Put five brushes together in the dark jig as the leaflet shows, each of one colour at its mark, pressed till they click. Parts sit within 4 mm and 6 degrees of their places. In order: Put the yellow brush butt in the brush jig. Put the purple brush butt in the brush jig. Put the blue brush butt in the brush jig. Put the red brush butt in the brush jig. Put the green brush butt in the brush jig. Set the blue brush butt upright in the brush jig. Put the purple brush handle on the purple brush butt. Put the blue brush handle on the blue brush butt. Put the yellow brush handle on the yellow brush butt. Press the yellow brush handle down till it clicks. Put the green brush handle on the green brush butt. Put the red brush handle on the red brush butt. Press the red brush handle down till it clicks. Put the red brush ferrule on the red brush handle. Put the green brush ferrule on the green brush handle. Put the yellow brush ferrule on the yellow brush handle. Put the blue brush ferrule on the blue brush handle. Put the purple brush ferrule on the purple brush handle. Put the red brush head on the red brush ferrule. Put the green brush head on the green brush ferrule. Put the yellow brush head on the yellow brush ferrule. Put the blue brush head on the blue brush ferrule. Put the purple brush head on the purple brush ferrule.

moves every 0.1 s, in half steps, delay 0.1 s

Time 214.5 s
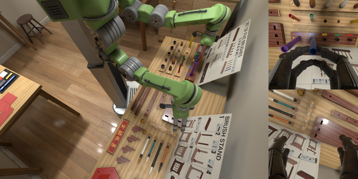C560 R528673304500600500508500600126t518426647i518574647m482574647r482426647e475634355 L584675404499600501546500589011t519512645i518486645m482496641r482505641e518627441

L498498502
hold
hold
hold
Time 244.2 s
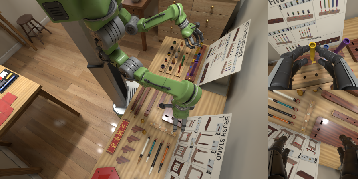C560 R528673304500600500508500600126t518426647i518574647m482574647r482426647e475634355 L579669420560572465439513422011t518511649i518484649m482479646r482521647e475655467

L517544511486480507500
L506550508494490502500
L500544504
L498528502
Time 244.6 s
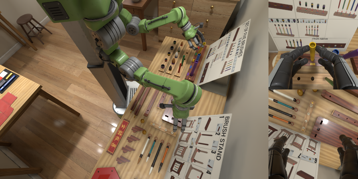C560 R528673304500600500508500600126t518426647i518574647m482574647r482426647e475634355 L584677422562572467453500412011t518511649i518484649m482479646r482521647e476656467

hold
hold
hold
L496498500498500496500
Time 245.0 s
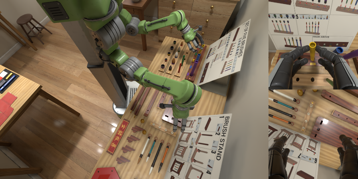C560 R528673304500600500508500600126t518426647i518574647m482574647r482426647e475634355 L584680422562571467453500412011t518511649i518484649m482479646r482521647e475657467

L496500500498500492500
L494500500495500490500
L494500500495500490500
L496500500496500492500
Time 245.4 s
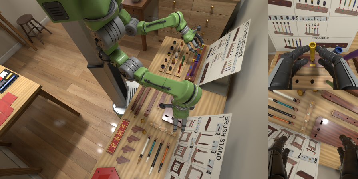C560 R528673304500600500508500600126t518426647i518574647m482574647r482426647e475634355 L584681422565567466453500412011t518511649i518484649m482479646r482521647e473658468

L498500500
L498502502498500498500
hold
hold
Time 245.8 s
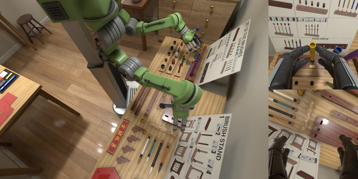C560 R528673304500600500508500600126t518426647i518574647m482574647r482426647e475634355 L584681422567565464453500412011t518511649i518484649m482479646r482521647e471659469

hold
L498510500e496488502
L498522500e494490502
L498522500e496498502
L498518502
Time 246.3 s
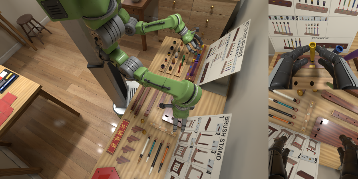C560 R528673304500600500508500600126t518426647i518574647m482574647r482426647e475634355 L584683422567565464453500412011t518511649i518484649m482479646r482521647e470657469

L500508502
L498508502
L498508500
L498510500
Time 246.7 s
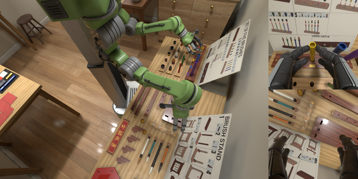C560 R528673304500600500508500600126t518426647i518574647m482574647r482426647e475634355 L584686422567565464453500412011t518511649i518484649m482479646r482521647e470658469

L498506502
hold
hold
hold
